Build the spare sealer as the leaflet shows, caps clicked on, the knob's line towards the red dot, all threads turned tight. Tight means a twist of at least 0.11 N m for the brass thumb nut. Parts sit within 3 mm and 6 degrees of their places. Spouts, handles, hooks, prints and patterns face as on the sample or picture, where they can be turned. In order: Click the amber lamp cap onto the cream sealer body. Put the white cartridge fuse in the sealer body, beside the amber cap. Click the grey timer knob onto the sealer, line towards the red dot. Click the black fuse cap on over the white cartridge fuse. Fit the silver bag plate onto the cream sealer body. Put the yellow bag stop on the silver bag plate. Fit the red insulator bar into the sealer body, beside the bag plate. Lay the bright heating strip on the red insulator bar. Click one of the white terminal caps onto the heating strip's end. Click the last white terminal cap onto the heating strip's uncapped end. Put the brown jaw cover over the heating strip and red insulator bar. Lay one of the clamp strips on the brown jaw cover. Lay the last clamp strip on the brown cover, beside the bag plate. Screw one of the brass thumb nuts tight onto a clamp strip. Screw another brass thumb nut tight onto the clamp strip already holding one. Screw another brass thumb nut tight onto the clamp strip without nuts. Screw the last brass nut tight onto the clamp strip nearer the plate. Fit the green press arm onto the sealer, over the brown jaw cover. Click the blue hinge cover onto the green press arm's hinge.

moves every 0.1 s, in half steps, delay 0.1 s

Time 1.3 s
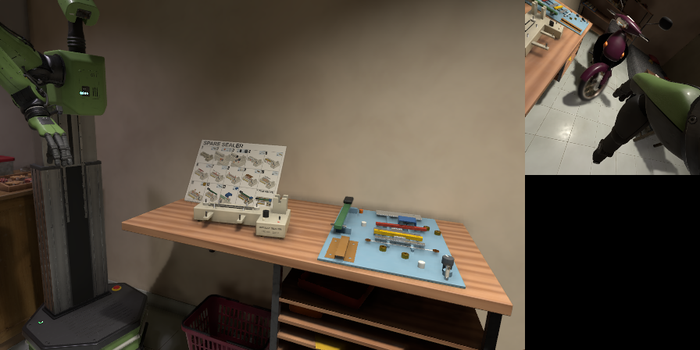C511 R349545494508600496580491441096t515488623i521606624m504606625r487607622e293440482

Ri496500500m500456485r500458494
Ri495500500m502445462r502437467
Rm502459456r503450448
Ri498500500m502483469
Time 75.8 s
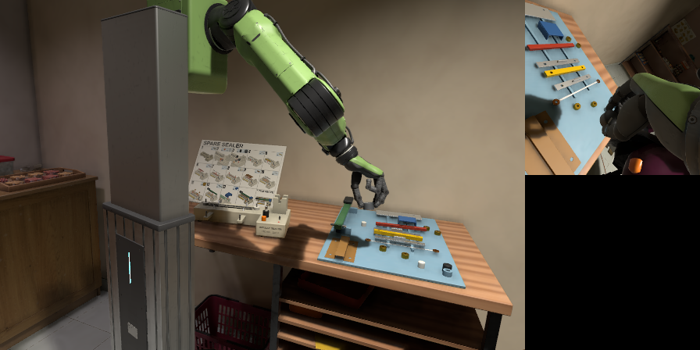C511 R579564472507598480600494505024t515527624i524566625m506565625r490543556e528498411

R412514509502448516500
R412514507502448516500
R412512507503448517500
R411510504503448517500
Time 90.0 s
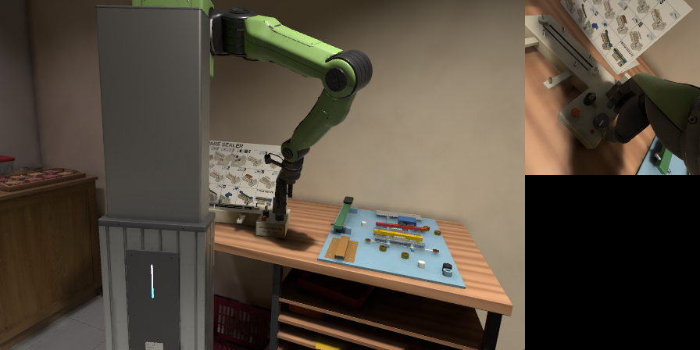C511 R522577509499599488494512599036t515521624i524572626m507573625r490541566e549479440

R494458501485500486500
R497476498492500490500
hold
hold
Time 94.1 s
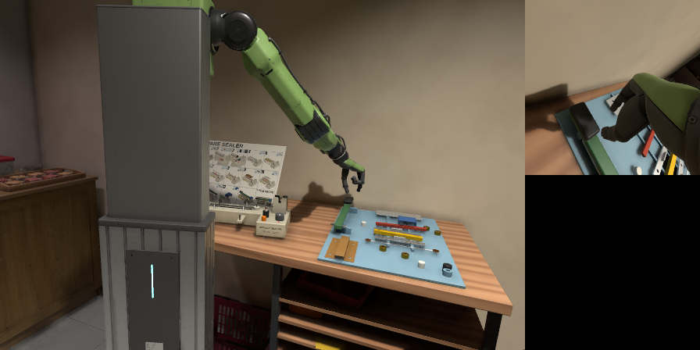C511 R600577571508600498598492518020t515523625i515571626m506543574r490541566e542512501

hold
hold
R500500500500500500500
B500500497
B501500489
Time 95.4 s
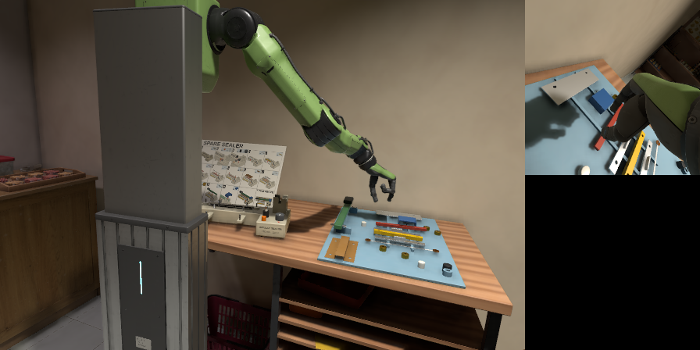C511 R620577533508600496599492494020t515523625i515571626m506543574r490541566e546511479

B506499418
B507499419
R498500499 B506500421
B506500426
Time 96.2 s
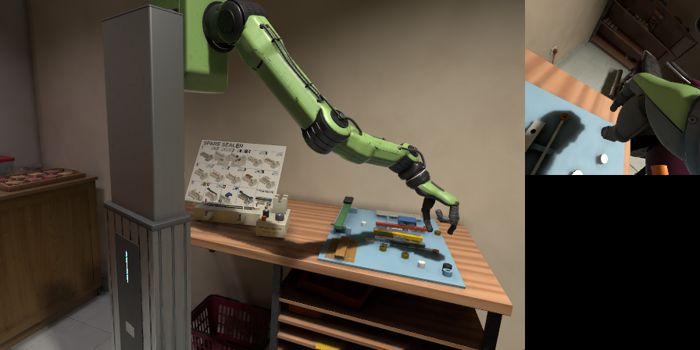C511 R629577457506600494587492452020t515523625i515571626m506543574r490541566e540511440

R501498503 B502500473
R501498503500498500500 B501500485
R499498504
hold
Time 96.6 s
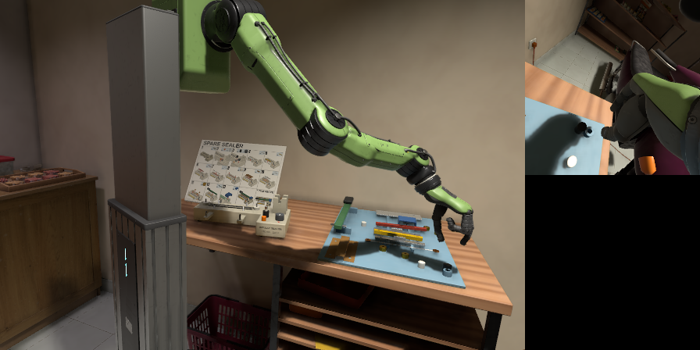C511 R627577442505600493583492445020t515523625i515571626m506543574r490541566e537511432

hold
hold
hold
hold
R504514505502496501500
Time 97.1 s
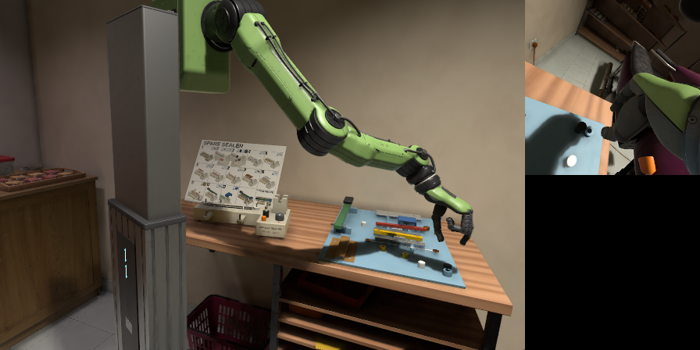C511 R627577443505600493583492445020t515523625i515571626m506543574r490541566e537512432

R509530508503492502500
R511544512504488505500
R512550515504486505500
R512552515505486503500
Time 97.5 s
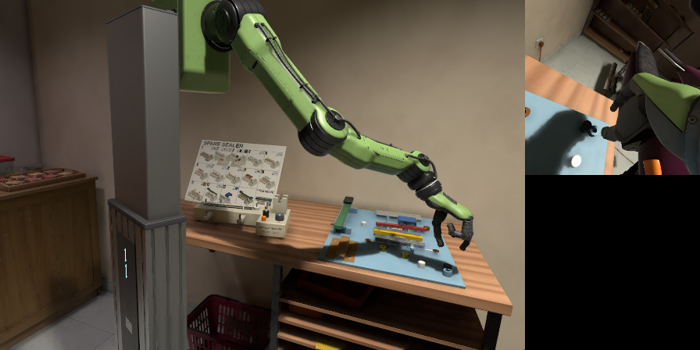C511 R628582444504600495586494449020t515523625i515571626m506543574r490541566e538512437

R509552515505486503500
R505546511503490502500
R503540507503494502500
R502530501503496502500
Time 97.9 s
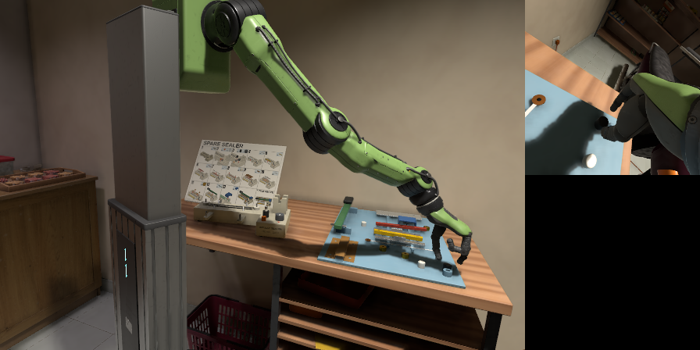C511 R630593447501600498591498458020t515523625i515571626m506543574r490541566e542512446

R499520502
R499510502502500501500
R500502500
hold
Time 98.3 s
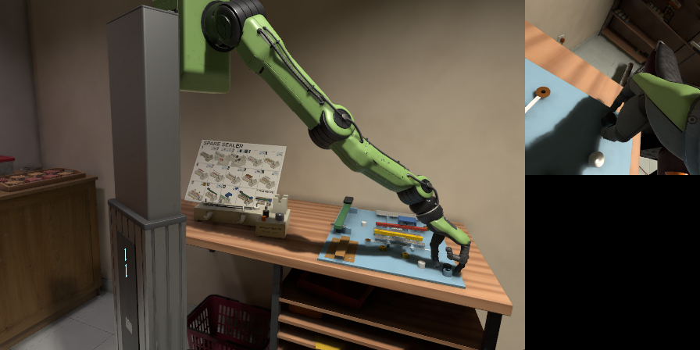C511 R630598448500600500591500459020t515523625i515571626m506543574r490541566e546510451

hold
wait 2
R499500497
hold
hold
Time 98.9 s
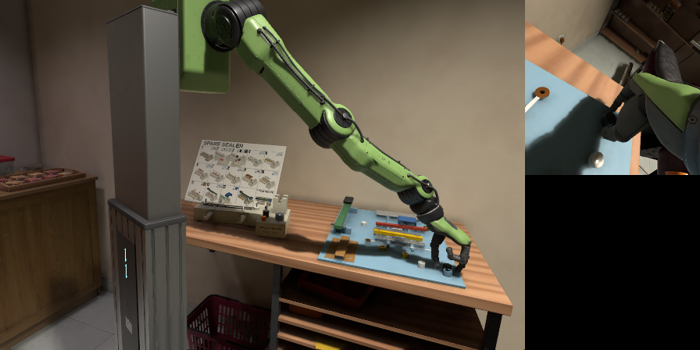C511 R630598447500600500591500459020t515523625i515571626m506543574r490541566e546509452

hold
R501500503t500506500i500493500
R501500506500498500500
Rt500506500i500493500
Rt500506500i500493500
R500498500i501493500
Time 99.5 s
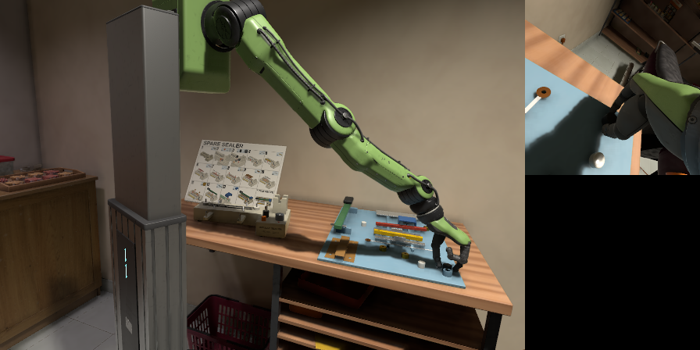C511 R631598448500600500591500460011t515528625i515565626m506543574r490541566e546509452

Rt500501499i500496499
Rt500505498i501494498
R500498500t501509497i501492497m500500497r500500497
R501488498498500499500
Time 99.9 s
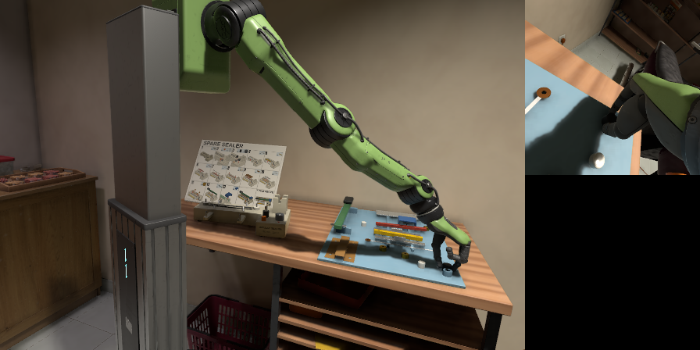C511 R631598448500600500591500460008t515529625i515561626m506543574r490541566e546509452

R498476499497500498500t501509498m500500497r500500497
R487464501493496496500t501508498m500500497r500500497
R474456507492490495500m500500497
R451460516492482495500m500500497r500500497
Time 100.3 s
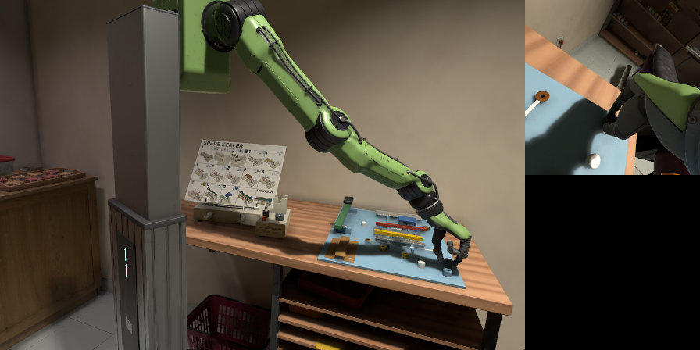C511 R630593448502600497592497460007t515530624i515561626m506543570r490541562e541512446

R429468525491476496500
R407476532494470498500m500500497r500501498
R396480535496466499500
R388486532497464501500
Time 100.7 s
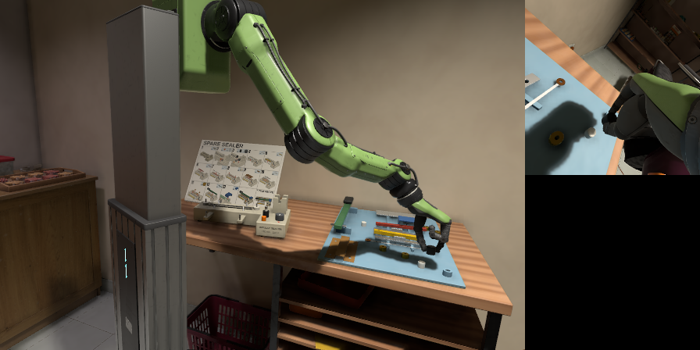C511 R617586451505599491597493476007t515530624i515561626m506544567r490541559e527516429

R388488529499464502500m500501498r500501499
R389488527501464503500
R389486527499464504500
R389484527501464506500
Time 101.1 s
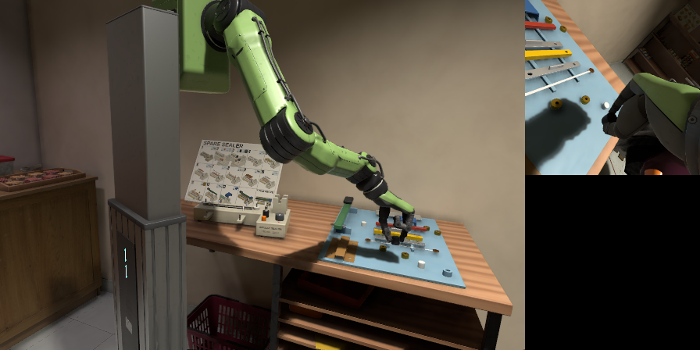C511 R594582457507599491600493501008t515530624i515561626m506544564r490542558e514513413

R389482527501464506500
R387480526503464507500
R386480524502464508500
R388480522502464508500
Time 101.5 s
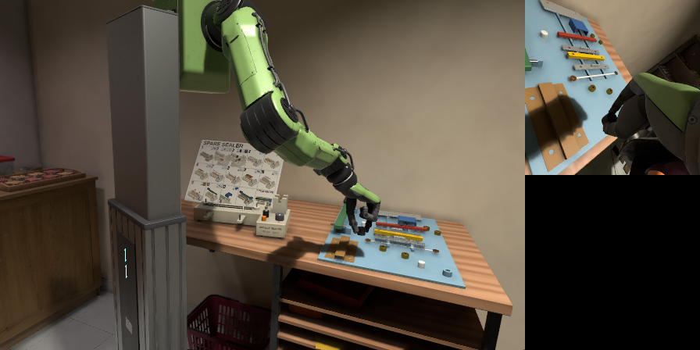C511 R572578462505600493597497526008t515530624i515561626m506545564r490542558e505506402

R387480519503464507500
R385478518504464508500
R387476515504466508500
R394476512506468506500
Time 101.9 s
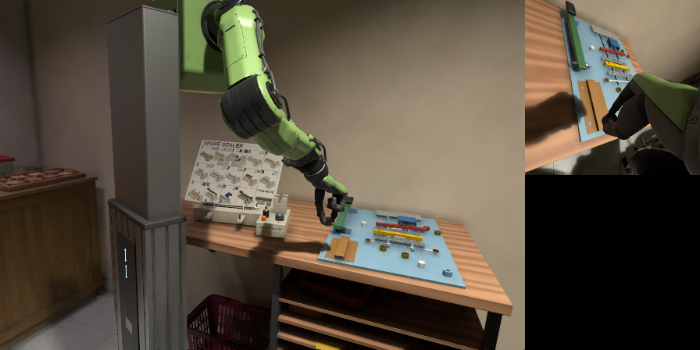C511 R549574467502600495587501550008t515530624i515561626m506545564r490542558e496500394

R402476507506470506500
R420476505504476505500
R441480502503482502500
R468488501502490501500
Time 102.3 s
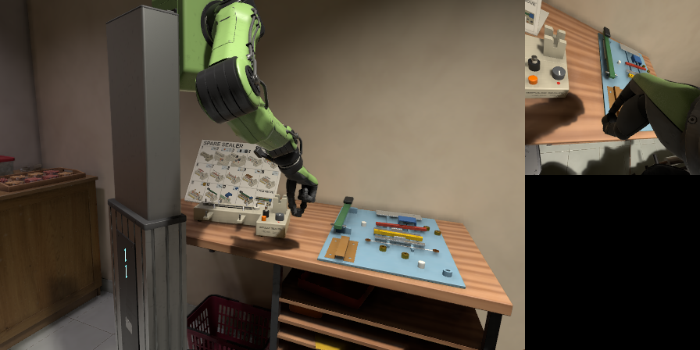C511 R529569469499600498575502566008t515530624i515561626m506545564r490542558e486493389

hold
hold
hold
hold
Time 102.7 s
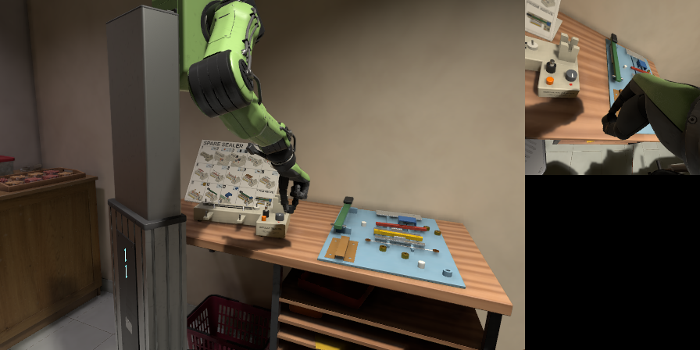C511 R525567470498600499572502570008t515530624i515561626m506545564r490542558e485491388

hold
B499500506
B498500517
B497500531
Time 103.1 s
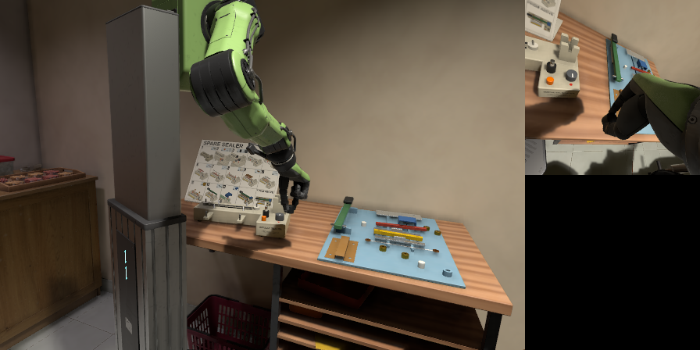C511 R525567470498600499571502570008t515530624i515561626m506545564r490542558e485491388

B496500543
B495500553
R499500502 B494500562
B493500570
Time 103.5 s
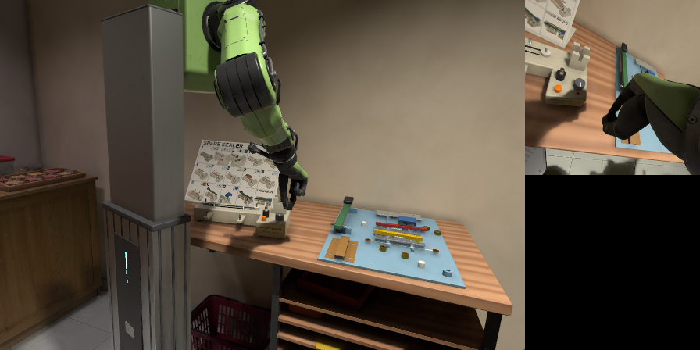C511 R525567479498600499561502579008t515530624i515561626m506545564r490542558e494491392

B492499576
B492499580
B492499582
B492499581
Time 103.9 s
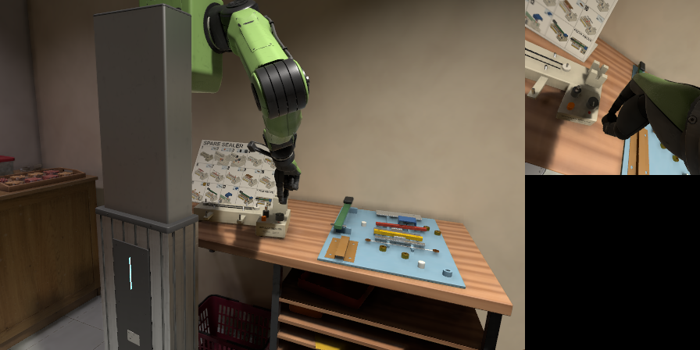C511 R521567494498600498543502590008t515530624i515561626m506545564r490542558e510492402

B492499579
B493499574
B494499568
B494499559
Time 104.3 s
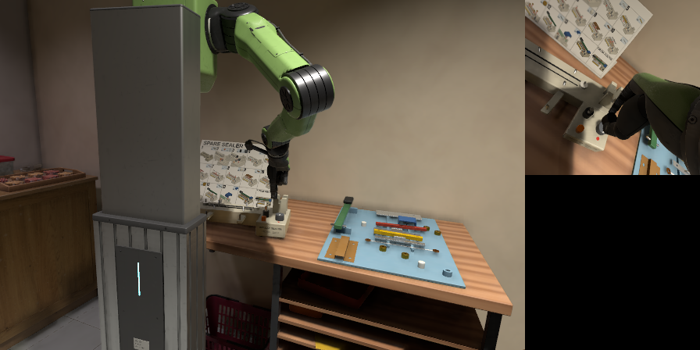C511 R515567508499600498521502598008t515530624i515561626m506545564r490542558e524492416

B495500550
B496500538
B498500527
Rt502508499 B499500514
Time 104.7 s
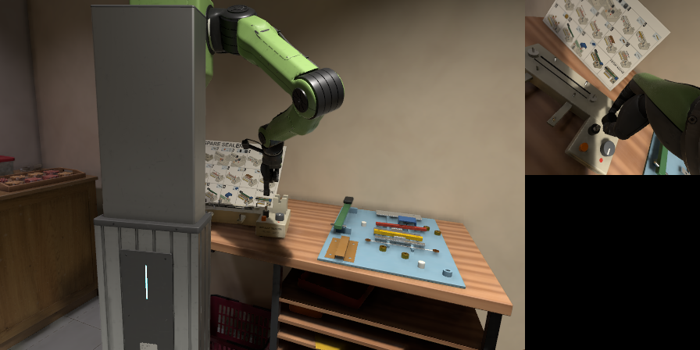C511 R509567516499600498508502600008t515530624i515561626m506545564r490542558e531492427

hold
hold
hold
R501502498
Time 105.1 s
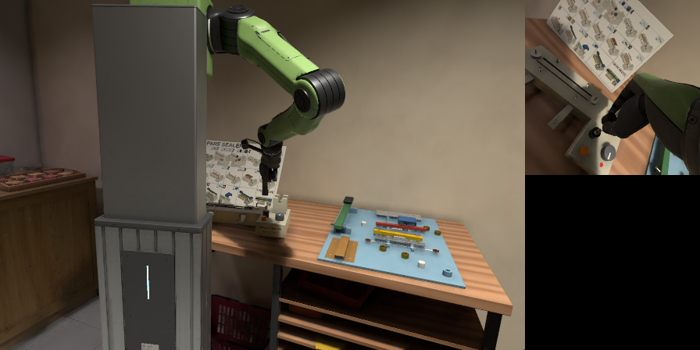C511 R509567517499600498507502600008t516530625i515561626m506545564r490542558e532492429

R504512493
R507522490500498500500
R505530489
R502534494503500499500
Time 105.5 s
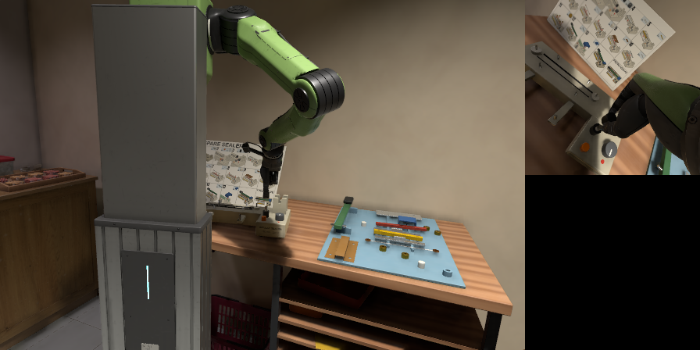C511 R510570516499600498506502600008t516530625i515561626m506545564r490542558e532491429

R499530497504500498500
R498522499
hold
hold
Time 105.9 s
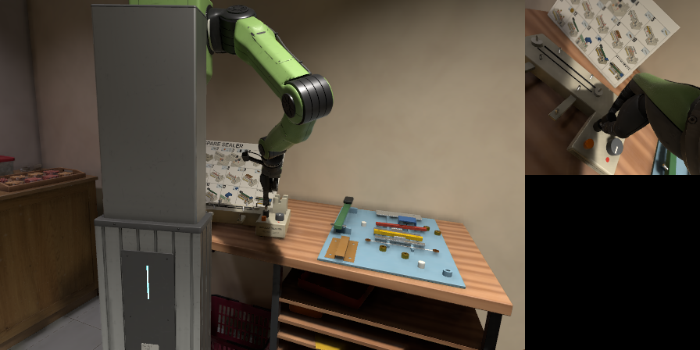C511 R510576515500600500506500600008t516530625i515561626m506545564r490542558e526495427

hold
R500500500
hold
R499500502
hold
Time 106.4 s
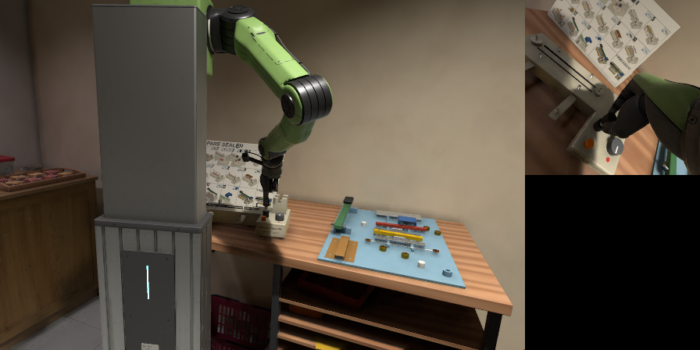C511 R510576515500600500506500600008t516530625i515561626m506545564r490542558e525495427

hold
hold
R499502502
R501504503500502500500t500508498
R499508502
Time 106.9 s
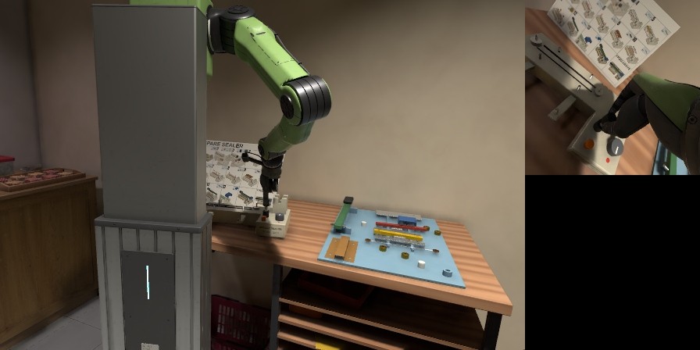C511 R510576515501600500506500600008t516530625i515561626m506545564r490542558e525495427

R500512500500504500500
R500514500
R500512500502504501500
R500512500
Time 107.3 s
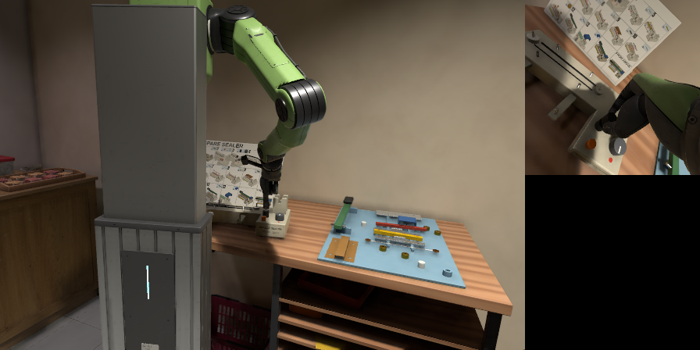C511 R510579515500600500508500600008t515530625i515561626m506545564r490542558e523497427

R500512500500502500500
R499508502
hold
hold
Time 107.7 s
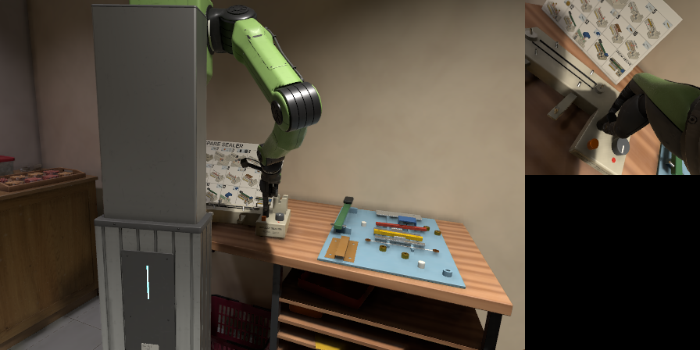C511 R510581516500600500510499600008t515530625i515561626m506545564r490542558e520499427

Rt501506498i501494498
Rt500502500i500498500
Rt500499500i500501500
Rt500498500i500502500
Rt500497500i499503500
Rt500496500i499504500
Ri500504500m500500502r500499501
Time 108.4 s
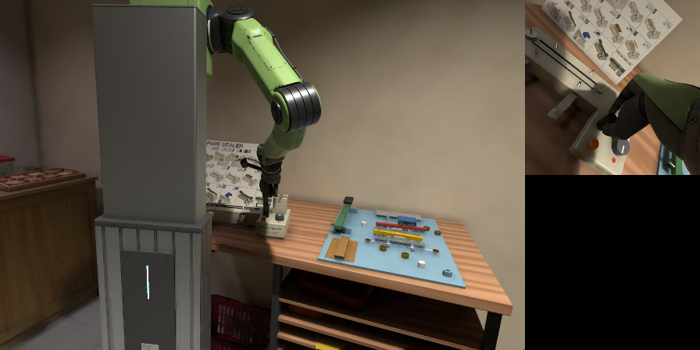C511 R510581516500600500510500600012t515527625i515564626m506545564r490542558e520499427

Rt500499500m500498504r500499504
Rt500501500i500501500m500498505r500499505
Rm500498504r500499506
Rm500499503
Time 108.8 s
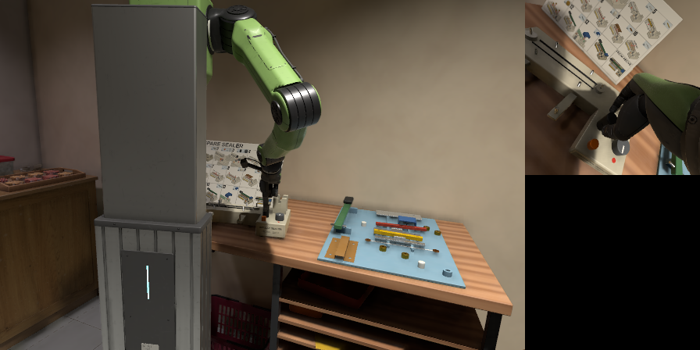C511 R510581516500600500510499600014t515526625i515567626m506542568r490541562e520499427

Rm500500502r500499503
R500498500m500500502
R500486500m500500502r500500501
R501474498499496502500
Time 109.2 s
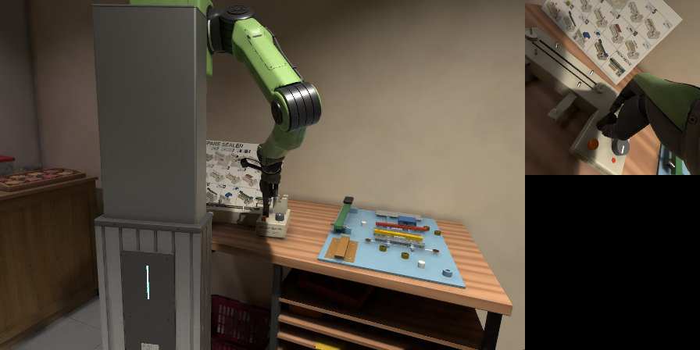C511 R510580516500600500510500600014t515526625i515567626m506542571r490540566e520499427

R503478499m500501502
hold
R499498502
Rm500501501
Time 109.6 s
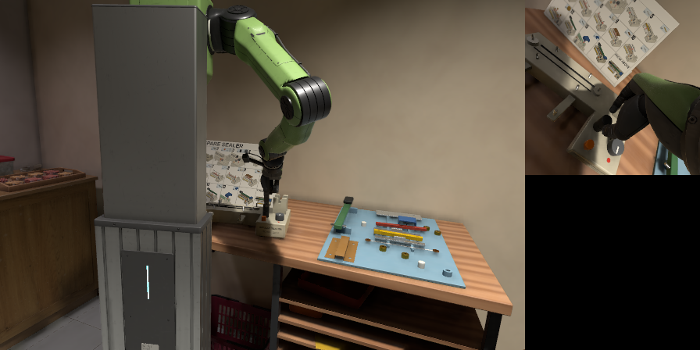C511 R510577515499600500508500600014t515526625i515567626m507542573r490540566e525496427

Rt500506500i500494500
Rt500507500
Rt500507499i500493499
R500500500t500507499i501493499
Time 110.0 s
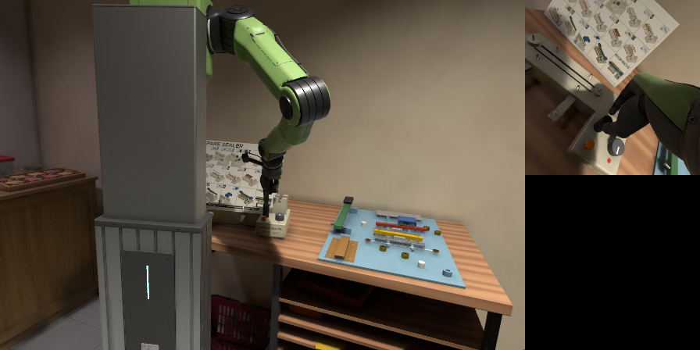C511 R510577516500600500508500600006t515531625i515562626m507543574r490540566e525496427

Rt501513496i502487496m500500499r500500499
Rt500502500i500498500m500500501r500500501
Rt502511496i502490496m500500499r500500499
Rt501504498i501498499m500500498r500500498
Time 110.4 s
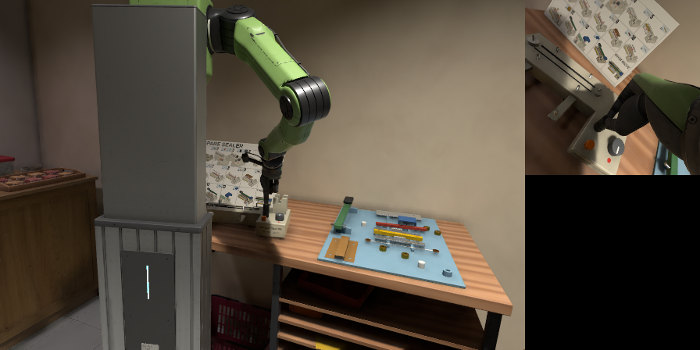C511 R510577515500600500508500600000t515539623i517554624m507543574r490540566e525496427

R500502500t500503499i500498500
R500506500m500500498r500500498
R500510500
R499514497
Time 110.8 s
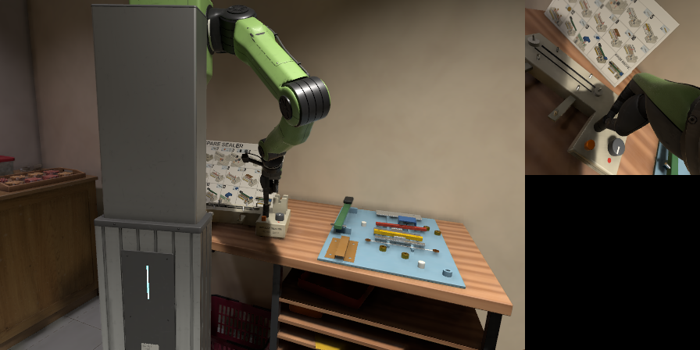C511 R510577515499600500508500600000t515539623i517551623m507543571r490540563e524496427

R502518494498500499500t501504499
R504522493m500500499
R505526492498502499500r500501499
R505530489
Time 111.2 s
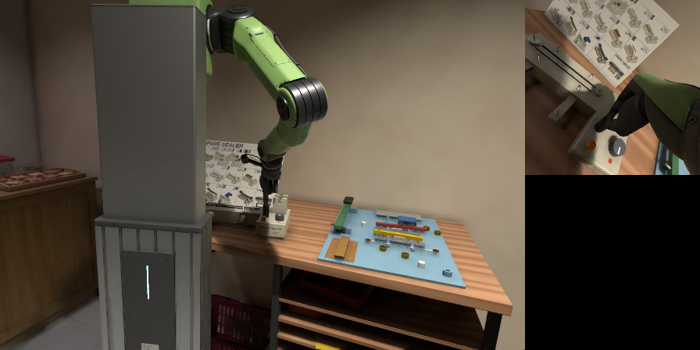C511 R509577515500600501508499600000t514538623i517550623m507543570r490540563e523497427

R506534487
R506536487
Rm500500499
R502502504500500500500
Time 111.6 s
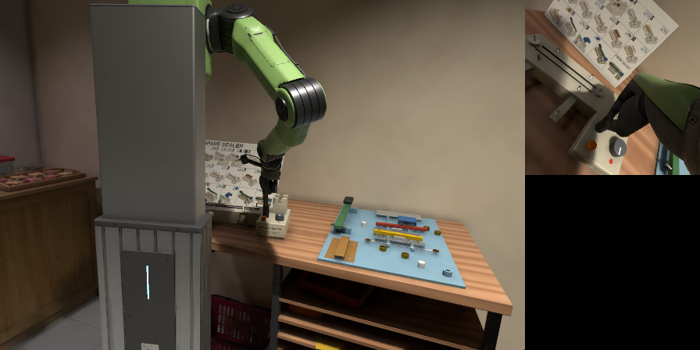C511 R509577515500600502508498600000t513538623i517550623m507543570r490541562e523497427

hold
hold
Rt501506499i500498499r500500499
Rt502507498i501497498m500500499
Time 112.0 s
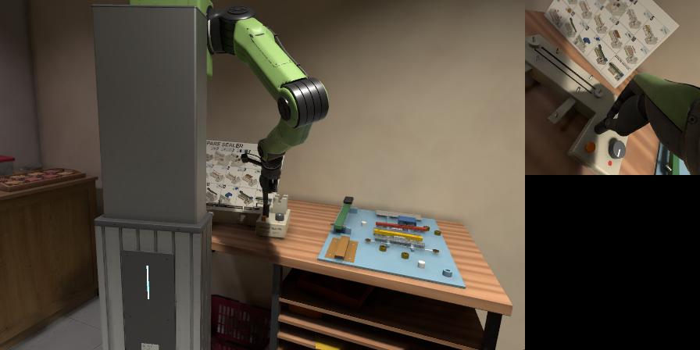C511 R509577516499600501508499600000t514539623i517552624m507543569r490541562e524497427

Rt501491501i499511501m499500505r500499504
R506506499498500499500t501481501i498517502
R509506497t501478502
R506504494t500481501
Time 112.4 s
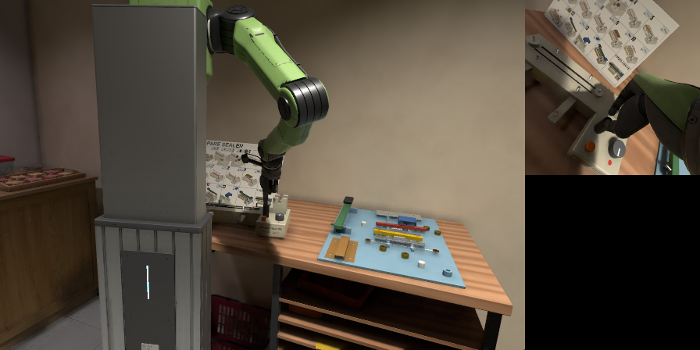C511 R510577516500600500508500600009t515530624i516564625m506543574r490540565e524497427

R501498498500500500500t500497500
Rt500504500
R500500500
hold
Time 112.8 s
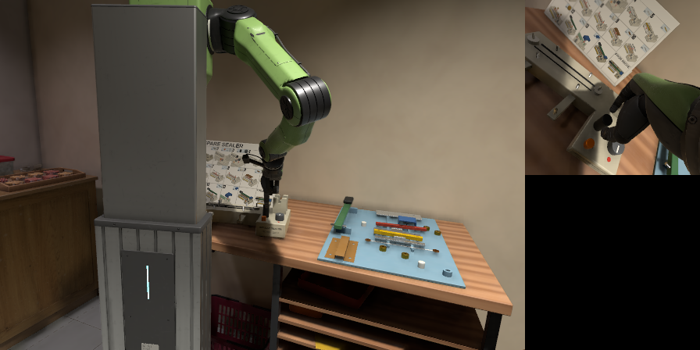C511 R510577515500600500508500600019t515522624i515568626m506543574r490540566e525496427

Rt500502500
hold
hold
R497514501501502498500t499505500i500494500
R497526501501504498500
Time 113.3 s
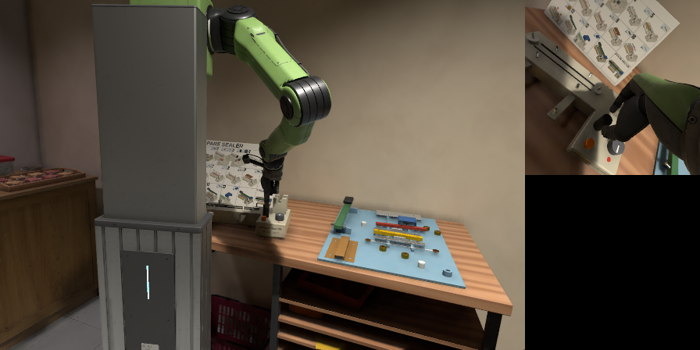C511 R510578515500600500508500600016t515525624i515568626m506543574r490540566e525496427

R499522502500504500500t500505500i500494500
R500510500500502500500t500505500i500494500
Rt501500500i500494500
Rt500502499i500496499
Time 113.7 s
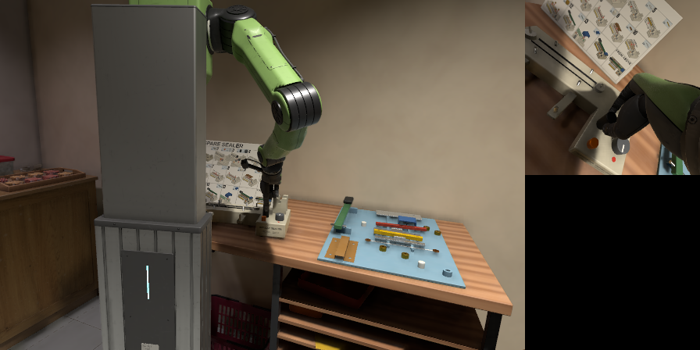C511 R510581515500600501510499600008t515529625i515562626m506543574r490540566e520499427

R500500500t501504499i501495498m500500498r500500498
Rt500505499i501496498m500500497r500500497
R500498500
R500496500t500504499m500500497r500501498
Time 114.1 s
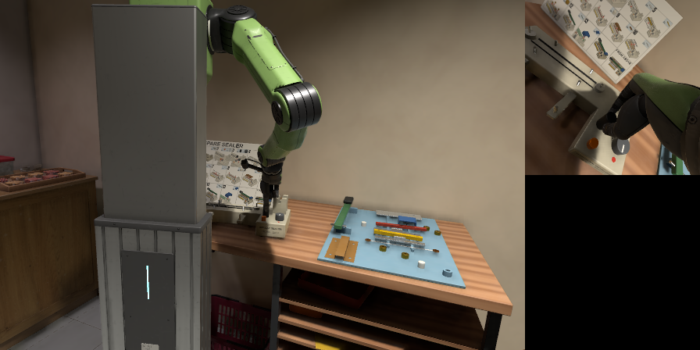C511 R510581515500600500510499600008t515529624i516561626m506544573r490540564e520499427

R500494500
R500494500
hold
hold
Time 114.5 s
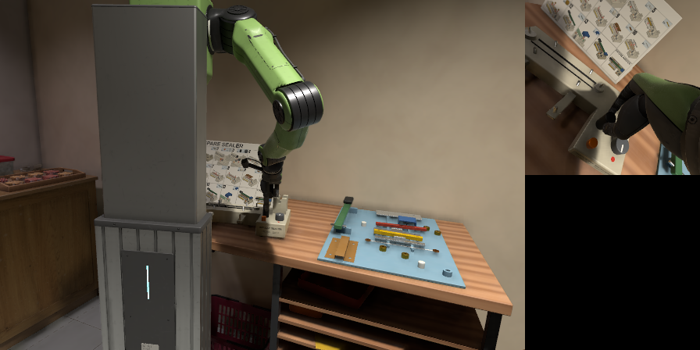C511 R510581515500600500510500600008t515529624i516561626m506544570r490541562e521498427

hold
Rt500502500i500498500
Rt500499500i500499500
Rt500498500i500501500
Rt500497500i500503500
Rt500496500i500504500
Ri499506500m500500501r500500501
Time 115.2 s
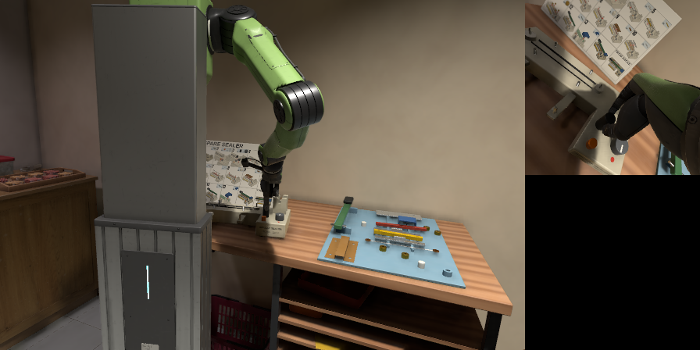C511 R510580515500600500510500600012t515527625i516563626m506544570r490541562e521498427

Rt500499500m500500502r500499502
Rr500499503
Rm500500502
Rm500500502r500500502
